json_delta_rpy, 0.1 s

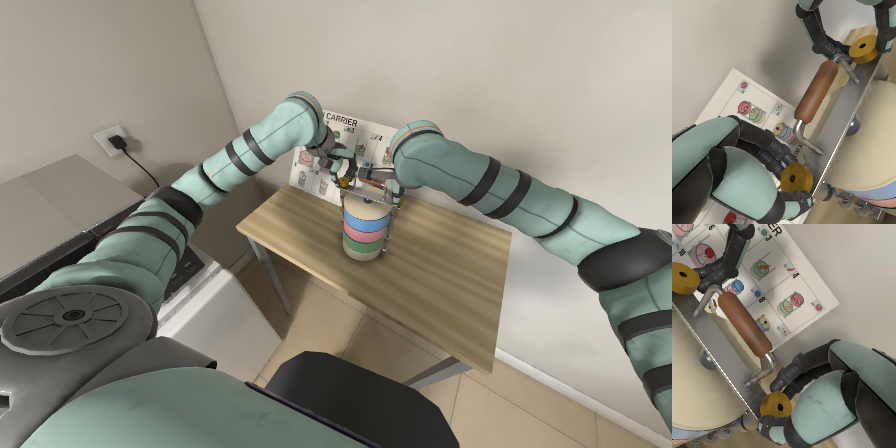R 496 32 236, 1 0 -100, 100 3 1, 22, tips 12 23 104, 20 56 104, 6 58 105. L 521 174 235, 0 0 -100, -86 51 0, 21, tips 14 -23 104, 20 -58 105, 5 -55 105. Base. Head 20 47. Camera 85 29 592, 61 23 -76, 34 -94 -1

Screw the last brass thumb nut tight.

{"right": {"position": {"x": -0.5, "y": -0.4, "z": -0.3}, "rotation": {"roll": -0.3, "pitch": -0.3, "yaw": -8.4}, "grip": 0.08, "middle": {"middle_x": -0.8, "middle_y": -1.0, "middle_z": -0.4}}, "left": {"position": {"x": 0.2, "y": -0.3, "z": 0.0}, "rotation": {"roll": 0.0, "pitch": 0.1, "yaw": -8.1}, "grip": 0.08}}
